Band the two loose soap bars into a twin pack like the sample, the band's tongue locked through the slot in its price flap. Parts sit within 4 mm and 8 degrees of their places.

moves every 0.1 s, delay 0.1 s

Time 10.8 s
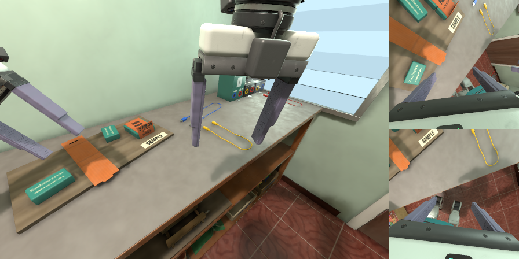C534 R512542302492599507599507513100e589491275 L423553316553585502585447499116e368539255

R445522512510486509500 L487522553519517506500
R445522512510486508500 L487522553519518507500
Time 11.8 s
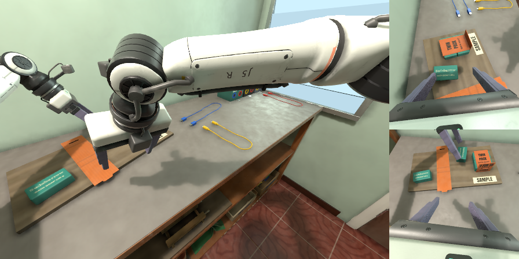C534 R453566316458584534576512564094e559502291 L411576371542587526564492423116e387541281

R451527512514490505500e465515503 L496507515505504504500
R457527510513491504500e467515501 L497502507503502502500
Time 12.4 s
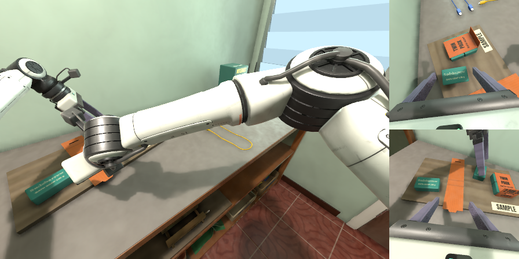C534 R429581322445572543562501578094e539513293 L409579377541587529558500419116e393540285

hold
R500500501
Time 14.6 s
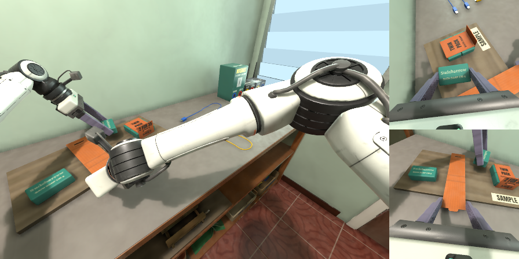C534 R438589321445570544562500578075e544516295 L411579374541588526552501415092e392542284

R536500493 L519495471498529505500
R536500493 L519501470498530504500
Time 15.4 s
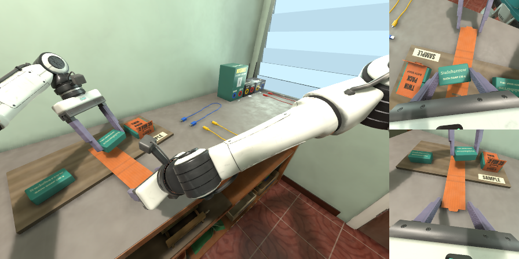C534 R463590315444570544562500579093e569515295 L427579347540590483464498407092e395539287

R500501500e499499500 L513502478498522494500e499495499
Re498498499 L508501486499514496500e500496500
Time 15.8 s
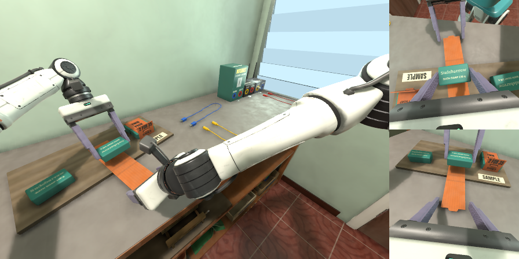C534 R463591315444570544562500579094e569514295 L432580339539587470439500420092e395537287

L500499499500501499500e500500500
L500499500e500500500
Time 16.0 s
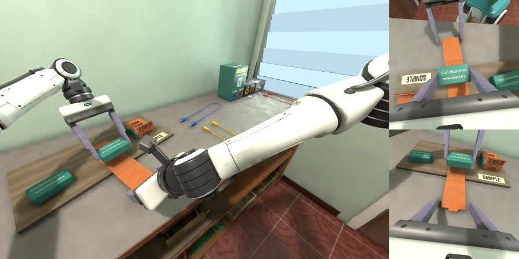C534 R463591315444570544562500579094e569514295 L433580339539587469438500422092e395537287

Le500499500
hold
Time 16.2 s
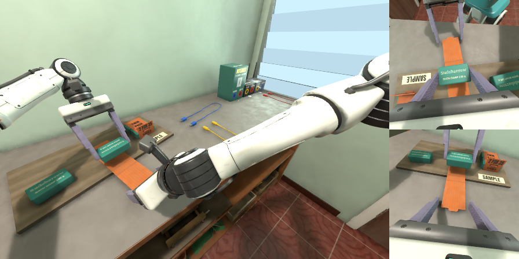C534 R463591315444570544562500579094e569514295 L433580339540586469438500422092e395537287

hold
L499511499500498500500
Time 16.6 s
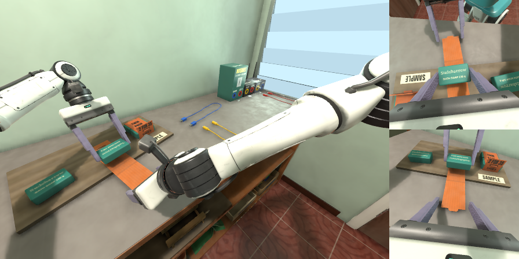C534 R463590315444570544562500579094e569514295 L432583338540586470440500420092e394538286

L499517500500500500513
L500509500
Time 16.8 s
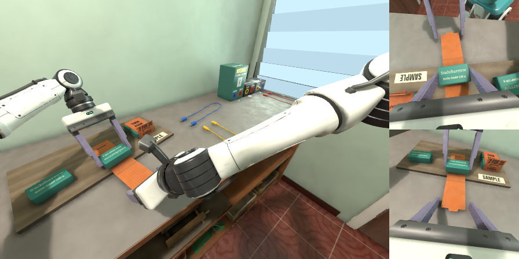C534 R463590315444570544562500579094e569514295 L432587338540586470440500420092e393541285

hold
hold
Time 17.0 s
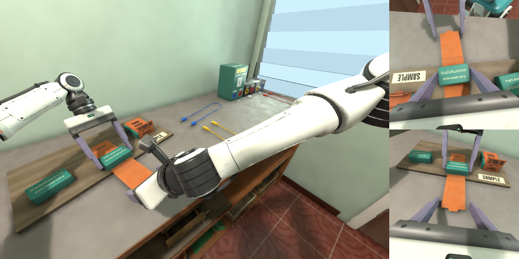C534 R463590315444570544562500579094e569514295 L432589338540586470440500420104e393542285

L500498500
L500486500
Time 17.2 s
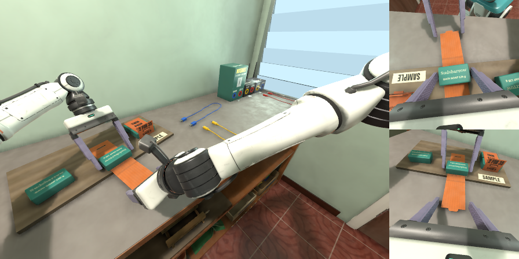C534 R463590315444570544562500579094e569514295 L432589338540586470440500420105e392542285

L497474498500499501511
L484475488502499503500e484484486
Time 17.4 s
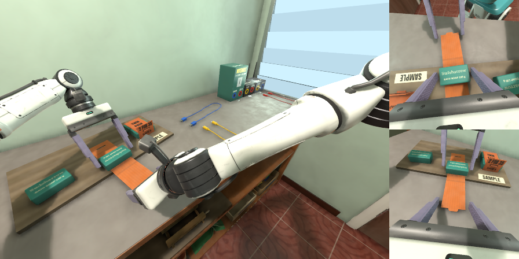C534 R463590315444570544562500579094e569514295 L432585338540586470440500420114e393541285

R500499500499500499500 L470485477504498505500e467484471
R500490500498500497500 L461495470504498506500
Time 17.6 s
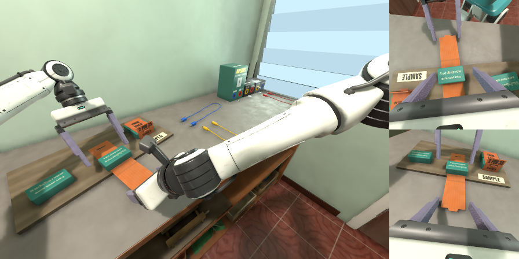C534 R463591315444571544562500579094e569514295 L427581335538588472441500419116e390538283

R501483500496500494500e495478491 L459502467504498507500
R503488500492500488500e490484493 L460503468504498508500
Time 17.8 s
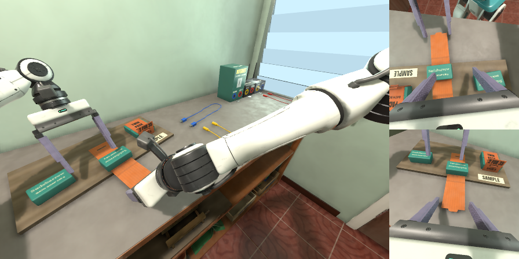C534 R463588315446573542562500579094e568512294 L419580328534591476442500418116e381536275

R504498498487499482500e481493498 L461503470504498507500
R504501496486499482500 L464502473504498506500
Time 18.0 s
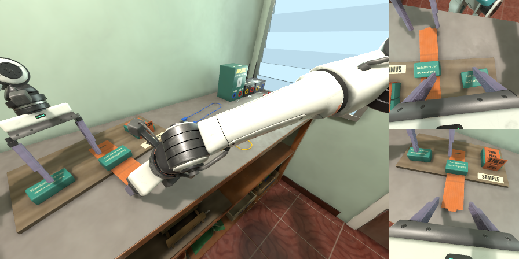C534 R464586315455581536562499579094e567507293 L410580321529594480444500417116e374536266

R503502495488499485500 L468502475503498505500
R502502496492499489500 L478502482502499504500
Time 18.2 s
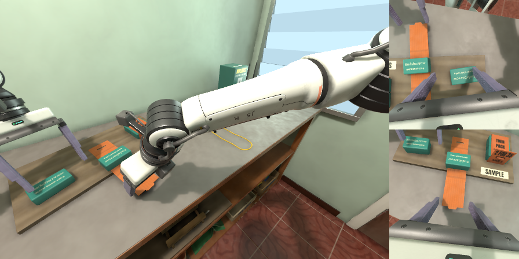C534 R464586314465590527561500579094e562506293 L402581315525596484445501416116e369536257

R502501498495499494500 L488501490501499503500
R501500499 L495500496
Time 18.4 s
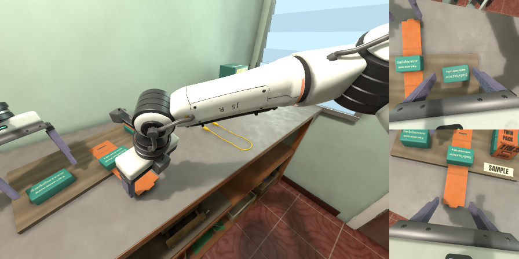C534 R465587313471593522560500580094e558507293 L398582312523596486446501416116e366537252

R501500500499500499500 L498500499
hold
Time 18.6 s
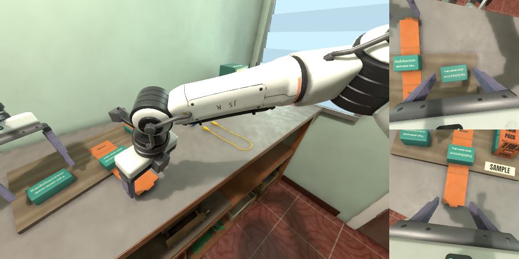C534 R465587313472594520560500580094e557507293 L397582311522597486446500416116e366537250

hold
R500500500 L501509500
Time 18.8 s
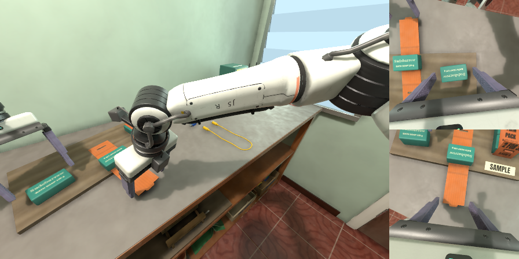C534 R465587313473594520560500580094e557508293 L397582312522597486446500416116e366537250

L501518500
L500521500
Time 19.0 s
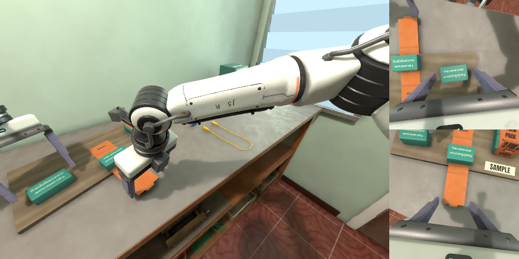C534 R465587313473594520560500580094e557508293 L397584312522597486446500416116e366537250

L500519500
L500512500
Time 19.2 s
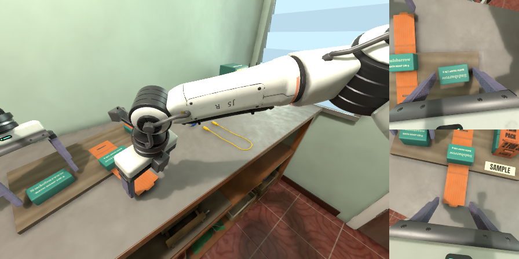C534 R465587313473594520560500580094e557508293 L397589312522597486446500416116e365538249

hold
L500500500500501500500
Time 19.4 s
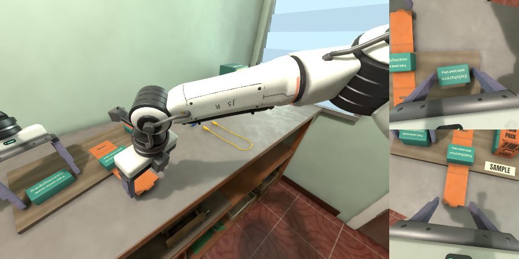C534 R465587313473594520560500580094e557508293 L397591312522597486446500416116e365539249

L500499500500501500473
hold
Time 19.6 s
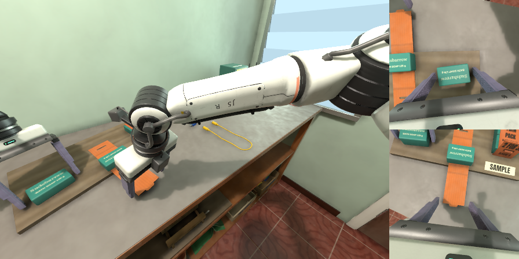C534 R465587313473594520560500580094e557508293 L397591311522597486446500416116e365539249

hold
hold
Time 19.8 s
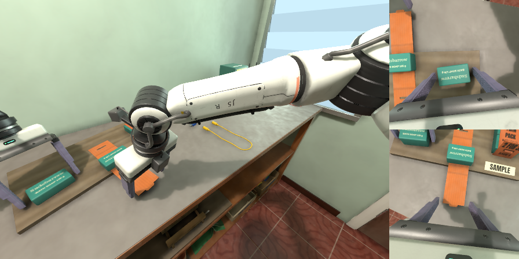C534 R465587313473594520560500580094e557508293 L397591312522597486446500416114e365539249

hold
hold
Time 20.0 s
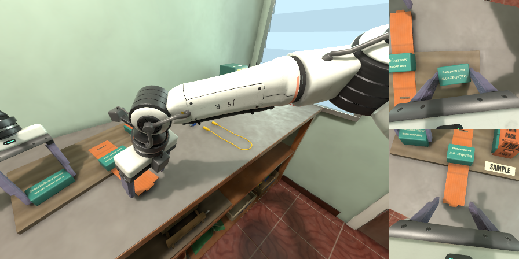C534 R465587313473594520560500580094e557508293 L397591312522597486446500416091e365539249

L500498500
L501486500500500500496
L502473503
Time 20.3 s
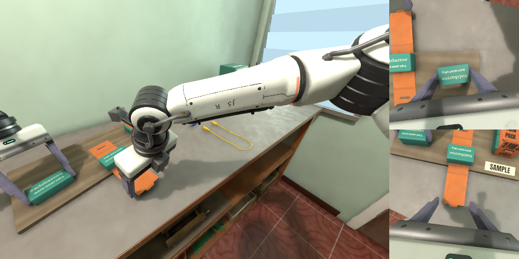C534 R465587313473594520560500580094e557508293 L397590311522597486446500416091e365539249

L510473515e509490521
L518480529500501500500
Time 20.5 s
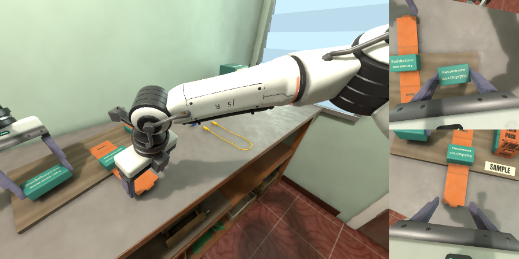C534 R465587313473594520560500580094e557508293 L398583313522597486446500416091e366538251

L524490539500503500500
L526498543500503500500
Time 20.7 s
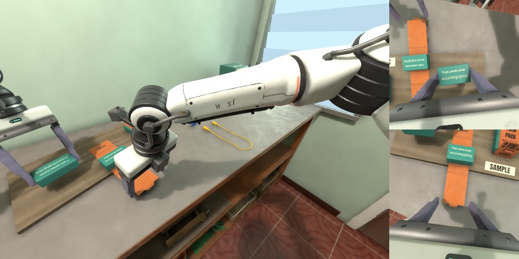C534 R465586313473594520560500580094e557507293 L402580320522596485445500417091e369535258

L528502545501502500500
L527503545501502500500
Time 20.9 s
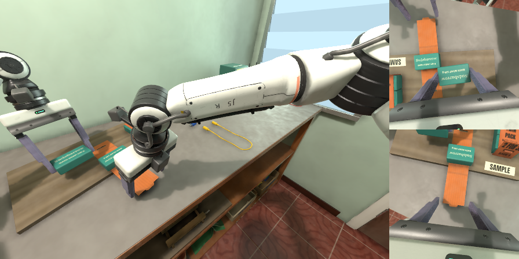C534 R465586313473594520560500580094e557507293 L409580330522596484443499418091e375535267

L524502539501502500500
L520501532501502500500
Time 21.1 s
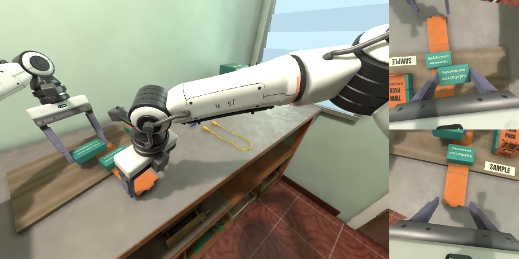C534 R465586313473594520560500580094e557507293 L415580339522596484441499419091e383534277

L513501522
L507501512
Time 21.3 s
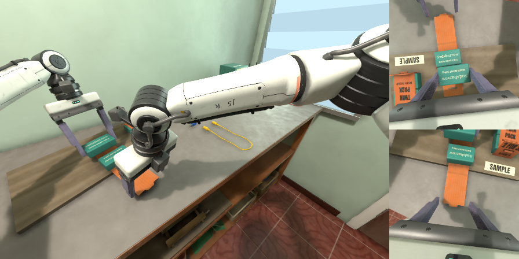C534 R465586313473594520560500580094e557507293 L419580345522596484440500420091e390533283

L502501505
hold
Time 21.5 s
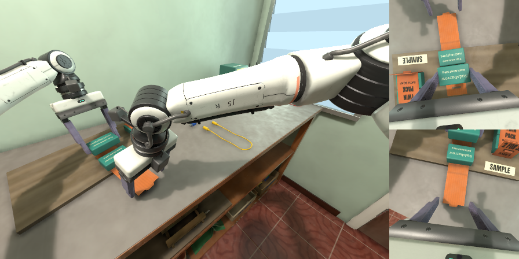C534 R465586313473594520560500580094e557507293 L420581347521596484440500420091e393533285

hold
hold
L500509500e498499499
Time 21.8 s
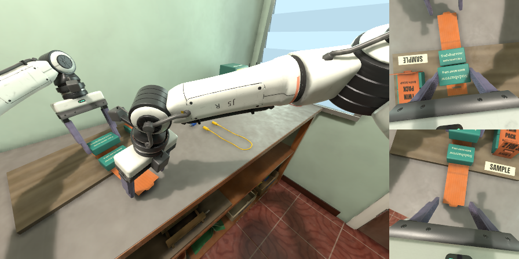C534 R465586313473594520560500580094e557507293 L420581347521596484440500420091e393533285

R500501500 L500518500e497504499
R500507500 L501520499
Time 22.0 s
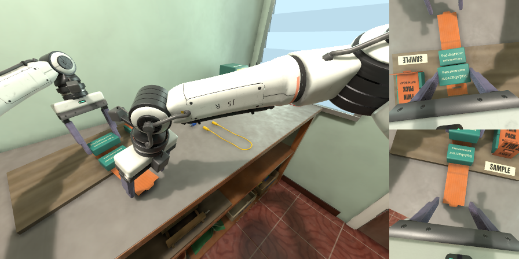C534 R465587313473594520560500580094e557508293 L420582347521596484440500420091e393533285

R499513500 L503517499
R499515500 L503512499
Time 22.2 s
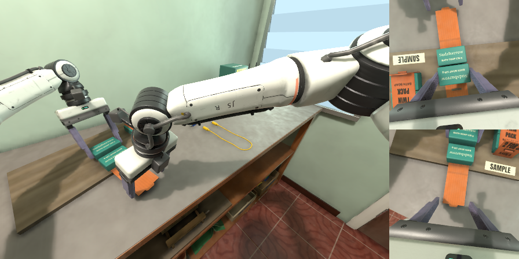C534 R465588313473594520560500580094e557508294 L420587347521596484440500420091e392535285

R499513500501500500480 L501509499
R500508500 L500505500
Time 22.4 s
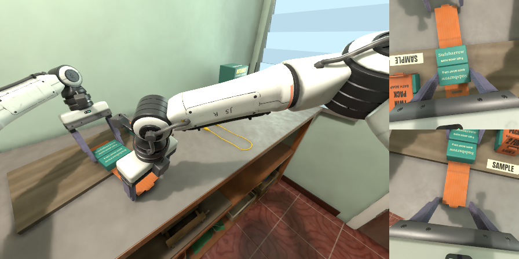C534 R465591313473594520560500580094e556510294 L421590347521596484440500420091e392537284

hold
hold
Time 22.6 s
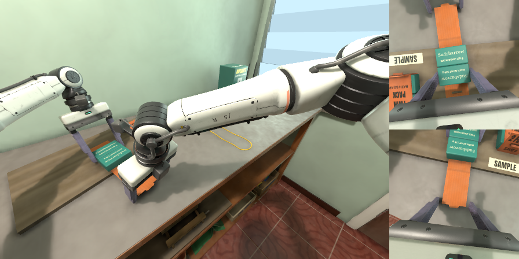C534 R465593314473594521560499580094e555510295 L421590347521596484440500420091e392537285

hold
hold
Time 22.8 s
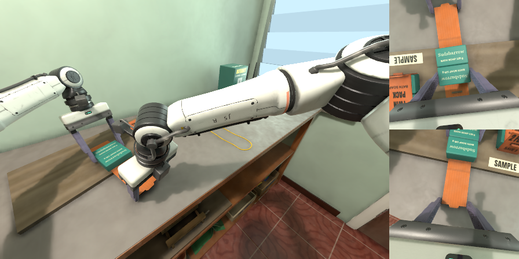C534 R465593314473594521560499580075e555510295 L421590347521596484440500420091e392537285

R499498500
R498490501
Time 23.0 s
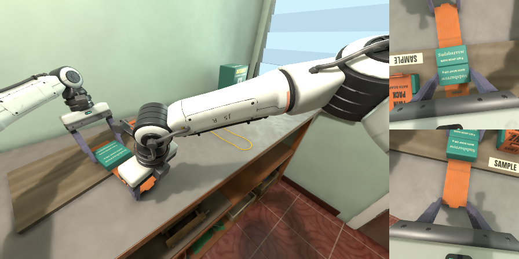C534 R465593314473594521560499580075e555510295 L421590347521596484440500420091e392537285

R497482502
R495475504500500501500
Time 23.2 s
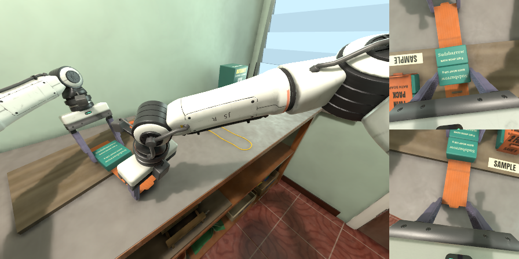C534 R465592313473594521560499580075e555510294 L421590347521596484440500420091e392537285

R492471506501500502500
R486466510503500504500
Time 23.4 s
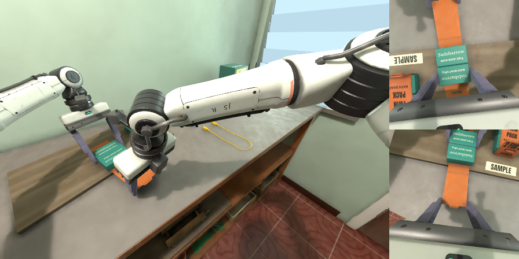C534 R464586314473594520560500580076e555508294 L421590347521596484440500420091e392537285

R479462515505500506500e496488493
R471462521506500509500e492490494
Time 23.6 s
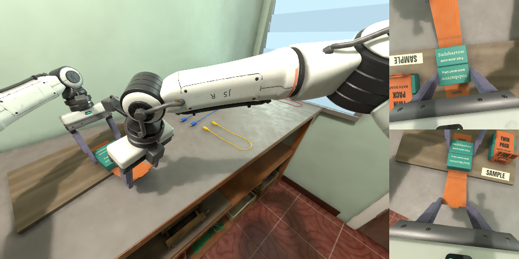C534 R461579316471593522560500580075e555506293 L421590347521596484440500420091e392537285

R465465526507500511500 L500505500500500500500
R460471529508500511500
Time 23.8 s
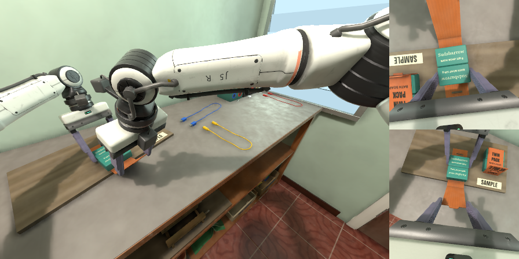C534 R456570320465590526560500580075e553503291 L421590347521596484440500420091e392537285

R458478530508500510500
R459487529507500509500
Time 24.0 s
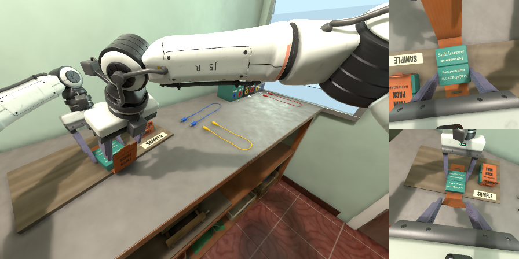C534 R447564326459586531560500580076e549504291 L421590347521596484440500420091e392537285

R461494528506500509500
R467500524506500508500
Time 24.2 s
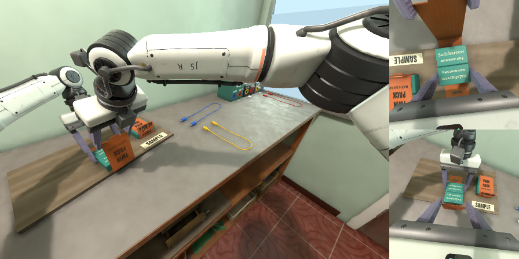C534 R439561333453581535560500580076e543506291 L421590347521596484440500420091e392537285

R476503518505500506518
R496500503
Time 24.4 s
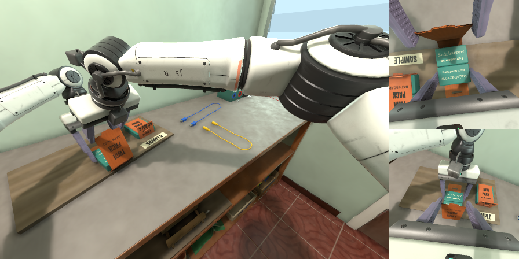C534 R431560338449577538560500580076e538509291 L421590347521597484440500420091e392537285

R516496489
R530497479
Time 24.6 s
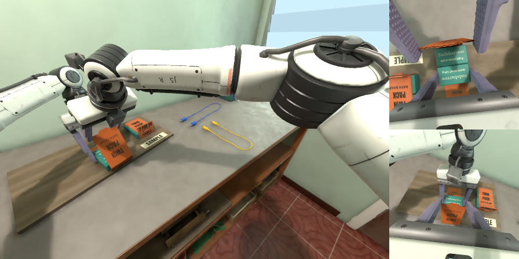C534 R430561340447575540560500580082e538510291 L421590347521596484440500420091e392537285

R537502474
R541509471500500500500e543482497
